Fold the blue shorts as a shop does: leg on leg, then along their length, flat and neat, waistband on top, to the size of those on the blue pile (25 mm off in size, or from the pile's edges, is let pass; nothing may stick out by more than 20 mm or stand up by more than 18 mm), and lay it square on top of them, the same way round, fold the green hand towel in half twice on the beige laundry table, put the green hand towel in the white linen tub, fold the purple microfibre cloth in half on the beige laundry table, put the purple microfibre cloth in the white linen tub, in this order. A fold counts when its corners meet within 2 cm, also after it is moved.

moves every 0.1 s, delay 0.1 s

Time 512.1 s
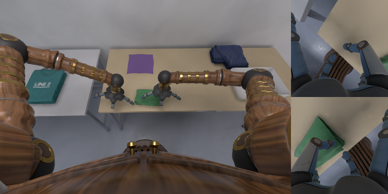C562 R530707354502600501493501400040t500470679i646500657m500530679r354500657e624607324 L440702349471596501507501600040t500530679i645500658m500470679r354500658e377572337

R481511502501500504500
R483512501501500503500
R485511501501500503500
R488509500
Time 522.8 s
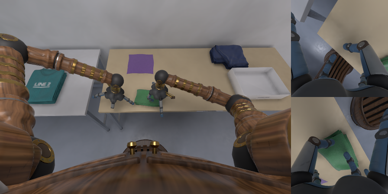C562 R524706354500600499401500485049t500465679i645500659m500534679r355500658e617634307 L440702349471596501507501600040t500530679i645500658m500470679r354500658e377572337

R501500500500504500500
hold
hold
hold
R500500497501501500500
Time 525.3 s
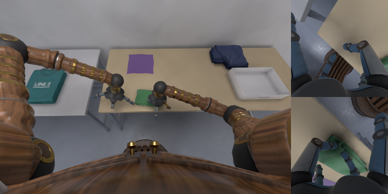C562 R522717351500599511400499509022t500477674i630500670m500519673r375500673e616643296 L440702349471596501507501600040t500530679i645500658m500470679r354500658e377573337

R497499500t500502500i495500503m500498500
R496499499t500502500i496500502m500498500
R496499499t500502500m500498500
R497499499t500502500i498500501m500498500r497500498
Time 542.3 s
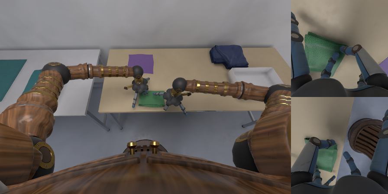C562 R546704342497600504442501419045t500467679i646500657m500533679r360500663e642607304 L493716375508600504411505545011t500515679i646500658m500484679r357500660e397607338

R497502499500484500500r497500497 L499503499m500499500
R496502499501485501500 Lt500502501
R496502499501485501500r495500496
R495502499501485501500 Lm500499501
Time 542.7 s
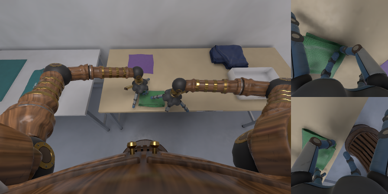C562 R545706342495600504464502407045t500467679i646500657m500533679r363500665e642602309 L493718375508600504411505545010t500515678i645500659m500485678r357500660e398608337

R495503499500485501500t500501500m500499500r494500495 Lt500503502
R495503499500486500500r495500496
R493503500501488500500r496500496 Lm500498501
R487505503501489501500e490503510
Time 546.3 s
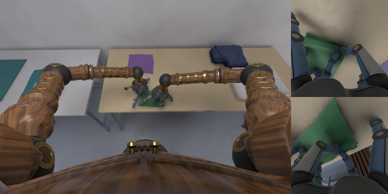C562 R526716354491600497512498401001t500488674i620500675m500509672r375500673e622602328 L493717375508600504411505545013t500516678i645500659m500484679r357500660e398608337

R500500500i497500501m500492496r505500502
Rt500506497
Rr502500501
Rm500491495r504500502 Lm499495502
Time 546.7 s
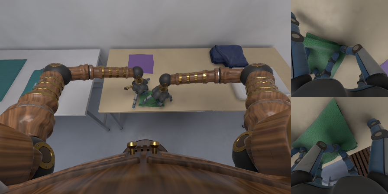C562 R526716355491600497512498401001t500488674i616500677m500509673r381500675e622602328 L493717375508600504411505545012t500516679i645500659m500484679r357500660e398608337

hold
hold
R499498498
R499497495
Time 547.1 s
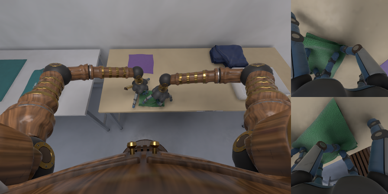C562 R526716354491600497512498401001t500488675i616500677m500509673r384500677e622602328 L493717375508600504411505545013t500516679i645500659m500484679r357500660e398608337

R500497493 Lm500495502
R500498492
R499499492
R499500492 Lt500505502
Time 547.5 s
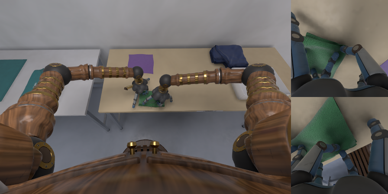C562 R526716352491600497512498401001t500488675i616500677m500509673r384500677e623602328 L493717375508600504411505545013t500516679i645500659m500484679r357500660e398608337

Rt500507496
R500499498
hold
Lt500505503
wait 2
R501499500 Lm500496502
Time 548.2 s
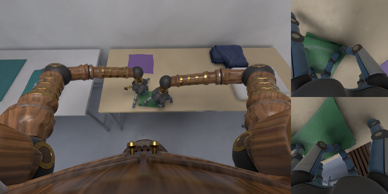C562 R526716350491600497512498401001t500488675i616500677m500509673r384500677e623603327 L493717375508600504411505545013t500516679i645500659m500484679r357500660e398608337

R502499500
R504499500
R505499500
R505499501
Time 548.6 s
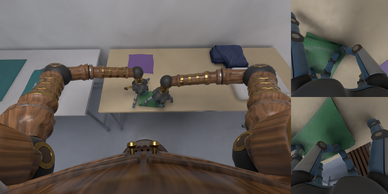C562 R527715351491600497512498401001t500488675i616500677m500509673r384500677e624602327 L493717375508600504411505545013t500516679i645500659m500484679r357500660e398608337

R505499501
hold
hold
hold
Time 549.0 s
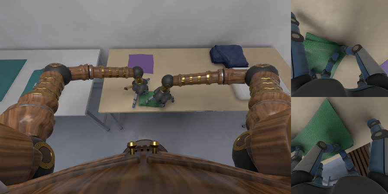C562 R529715351491600497512498401001t500488675i616500677m500509673r384500677e626601326 L493717375508600504411505545013t500516679i645500659m500484679r357500660e398608337

Lt500504502
R500500499t500510494i501500500m500486491r499500499
R501500499t500518488i502500499m500475481r498500499
R503499499t500520486i501500500m500472478r499500499
R504499499t500520486
R505501498i499500501m500472478r501500500
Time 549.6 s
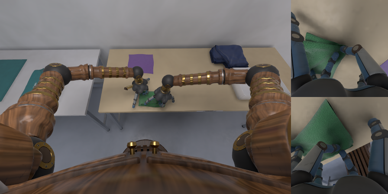C562 R530715351491600497512498401000t500489674i617500676m500508673r383500676e626601326 L493717375508600504411505545012t500516679i645500659m500484679r357500660e398608337

R505502498
R504501498
R502501497t500520486i499500500 Lm500497502
R501501495
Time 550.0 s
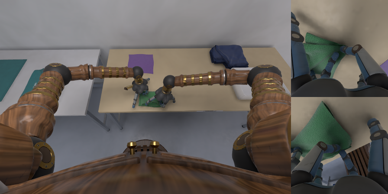C562 R532716351491600497512498401000t500490674i616500677m500508673r384500677e627601324 L493717375508600504411505545013t500516679i645500659m500483679r357500660e398608337

R501500494t500514491i508500496m500480486r492500497
R501500494t500500499i519500489m500498498r480500489
R501499494t500489504i522500486m500512505r474500483
R501498494i519500487m500513506r479500485 Lm500498502
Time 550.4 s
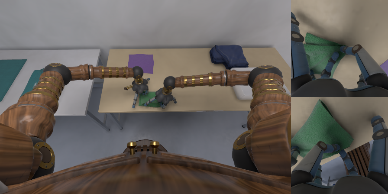C562 R532716349491600497512498401002t500487675i628500671m500509674r371500670e628601324 L493717375508600504411505545013t500516679i645500659m500483679r357500660e398608337

R500497494t500485504i512500491m500519506
R500496494t500491502i508500494m500507502 Lm500498501
R500494495t500489501m500507500
R500492496t500494500i502500498m500501499
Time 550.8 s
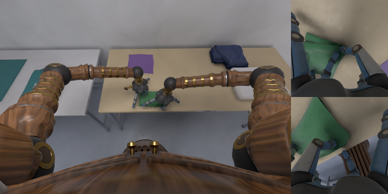C562 R533715347491600497512498401033t500472680i645500658m500525679r354500658e629601323 L493717375508600504411505545012t500516679i645500659m500484679r357500660e398608337

R500488496t500491500m500507500 Lt500504501
R500485497t500498499m500506500
R500485498t500501499
R499486498
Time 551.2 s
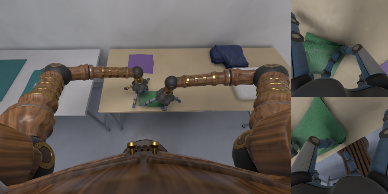C562 R533709345491600497512499401047t500464679i645500658m500531679r354500658e631598323 L493717375508600504411505545013t500516678i645500659m500484679r357500660e398608337

R499492499t500502500 Lt500503502
R499497500
hold
hold
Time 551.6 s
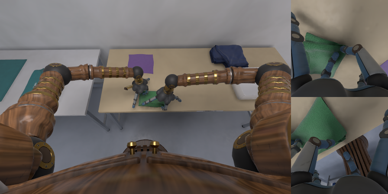C562 R533707345491600497512498401046t500467679i646500657m500532679r354500658e631596323 L493717375508600504411505545012t500516679i645500659m500484679r357500660e398608337

R498500502502499500500
R496500504503499501500t500505498i499500501m500493497r501500501 Lt500503502m499497500
R494500505504498501500t500502500i501500500m500498500r500499500
R493501506505498501500t500503499i500500501m500496499r501500500
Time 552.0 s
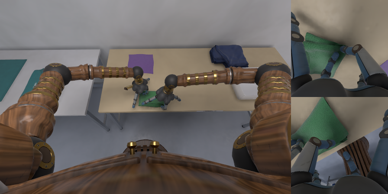C562 R532707347491600500513501401040t500470678i645500658m500529678r354500658e631596323 L493717375508600504411505545013t500516679i645500659m500484679r357500660e398608337

R492502505505498501500t500510495i495500504m500485493r503500502 Lm500498501
R491503504505497501500t500503501i499500500m500497501r499500499
R491505503506497501500m500501503 Lt500499499i501500499m500502499r497500498
R491506502506497501500t500500503m500503504 Lt500495498i498500501m500507497r500500499
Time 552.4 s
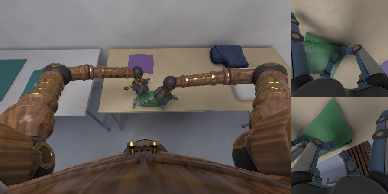C562 R528708350489599507517509402028t500475677i640500663m500523676r359500662e630598324 L493717375508600504411505545013t500516679i645500659m500483678r357500660e398608337

R491506500505498501500t500504500m500498501 Lt500493496i494500505m500510494r505500504
R490507499504498501500t500505500m500495500 Lt500493496i492500507m500511494r508500506
R490509498t500505500m500495500 Lt500496498i493500505m500507497r508500506
R492511497501500500500t500505500m500495500 Li494500504m500503499r508500506
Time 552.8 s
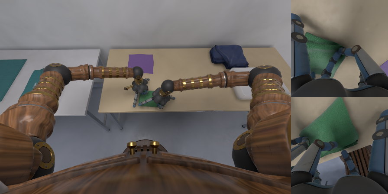C562 R524712351488598513521516403024t500478679i640500663m500522679r356500660e628602324 L493718375507600504411505545000t500508675i636500666m500493673r362500664e398608337

R497511498t500505500m500495500 Li495500503r508500505
R502509499t500504498i506500495m500494497r498500498 Lt500500501i493500504m500499501r508500505
R506505499t500512494i503500498m500482490r501500501 Lt500501501i494500504m500497502r508500505
R508501498t500502499i505500496m500497499r498500498 Lt500502502i496500502m500496503r508500504
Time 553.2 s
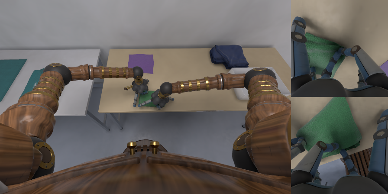C562 R524716350488598514520516403010t500485678i642500661m500515677r357500660e626605324 L493718375508600504411505545000t500509676i628500671m500492674r372500670e398608337

R509499499t500505498i500500499m500493497r500500499 Li500500499m500496502r502500501
R510500499t500510494i496500503m500485491r503500503 Lt500503502i504500497m500496503r495500497
R510500500t500513492i492500506m500482488r507500505 Li508500495r491500495
R510500500t500510494i493500505m500486491r507500505 Li509500495m500496502r490500494
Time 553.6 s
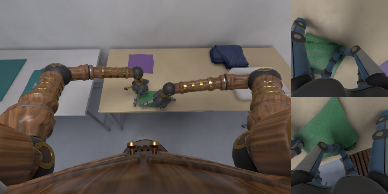C562 R528716350488598514520516403000t500489676i637500665m500509675r361500663e629604322 L493718375508600504411505545000t500509677i628500671m500490676r373500671e398608337

R510500499t500508495i496500503m500488492r508500506 Li508500495r491500494
R510500499t500507496i499500500m500490494r508500505 Li506500495m500497502r493500495
R510500499t500506497i501500499m500491495r508500505 Li505500496m500497502r495500496
R509500499i501500499m500492495r504500503 Lr496500497
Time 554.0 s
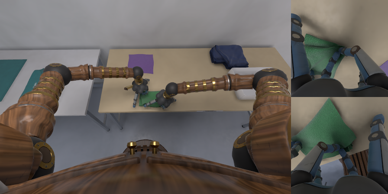C562 R532717350488598514520516403000t500489676i627500672m501509675r371500671e632602320 L493718375508600504411505545002t500509677i637500665m500488677r363500664e398608337

R508500500t500505497m499493496r506500503 Li503500497r496500497
R508500500t500505498m500495497r503500502 Li502500498
R507500499t500504498m500496498r498500499 Lt500503502i502500498
R505499499t500501499m500499499r494500497 Lr499500499
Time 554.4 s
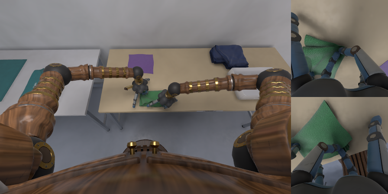C562 R536717350487598514520516403000t500490676i624500674m500506674r379500676e634600318 L493718375508600504411505545002t500509677i641500661m500487677r359500661e398608337

R504494499t500498500i510500494m500502501r487500491 Li502500499r499500499
R504489499t500494502i517500488m500508503r484500488 Lr499500499
R506484499t500492503i514500490m500512505r488500491
R509480499t500493503i514500488r488500490
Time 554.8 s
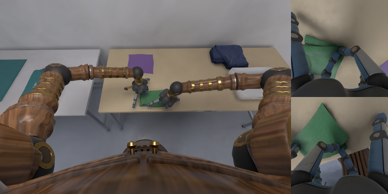C562 R538714350488598514520516403005t500486677i635500667m500511676r364500666e636598318 L493718375508600504411505545002t500510677i644500660m500488677r358500660e398608337

R514479501i509500492r492500493 Li501500499
R517480500
R518484500
R516489500e511489491 Li499500500
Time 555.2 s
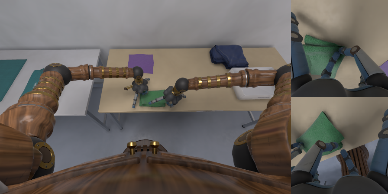C562 R545705350488598514520516403018t500481679i645500658m500519679r355500658e642589315 L493718375508600504411505545002t500510677i644500659m500488677r357500660e397608337

R509495500e506496494
Re501498500
Lr499500500
hold
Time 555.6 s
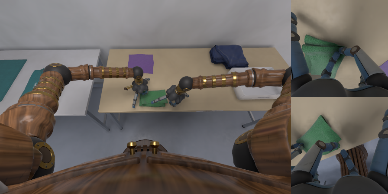C562 R548703351487598514520516403018t500481679i646500658m500519679r354500658e645586312 L493718375508600504411505545002t500510677i643500660m500488677r357500660e397608337

L499499499
R501499497500502499500 L498495499500501500500t500504502i501500500m500497501e501495503
R502498495500504499500t500499500m500501500 L497489499500502500500t500506502i502500499m500496502r499500499e498491503
R503498493499506499500 L497485498500503500500t500507501i502500498m500495501r498500498e497491503
